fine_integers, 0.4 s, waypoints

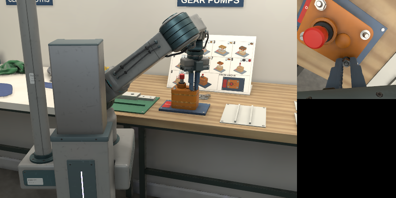R 295 -371 103, -1 1 -100, 35 -94 -1, 12. Camera -1068 -212 492, 95 2 -31, 2 -100 -1
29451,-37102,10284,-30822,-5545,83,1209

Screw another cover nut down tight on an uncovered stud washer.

29681,-37083,10484,-29838,9701,-9,7
